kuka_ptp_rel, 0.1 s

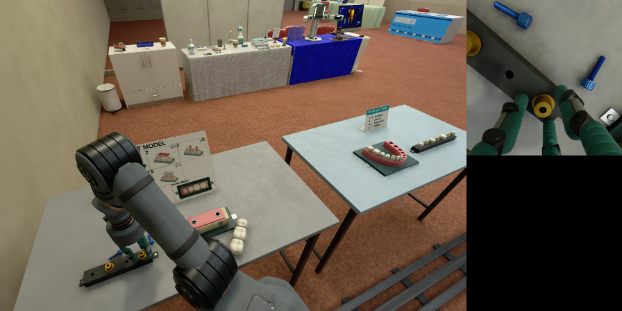R joints -27 3 40 118 -6 27 121, 500 206 48, -1 0 -100, 97 -26 -1, 40. Torso joints 769. Base. Camera 12 123 814, 65 -41 -64, -53 -85 0

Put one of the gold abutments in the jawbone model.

PTP_REL {A1 -0.07, A2 0.00, A3 0.05, A4 -0.10, A5 -0.20, A6 0.08, A7 0.16}
